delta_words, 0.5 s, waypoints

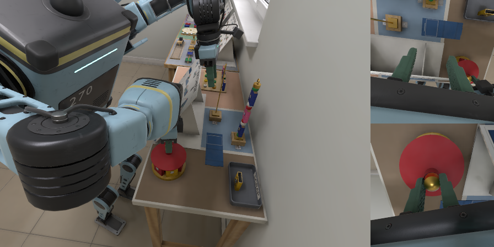R -31 495 419, 1 100 0, -10 0 99, 25. L 109 317 570, 23 97 -5, -23 1 -97, 51. Base. Camera 614, 4 68 73, 100 -5 0

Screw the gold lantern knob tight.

R down 4 cw 68 tipleft 1 close 25 L up 1 B500500500
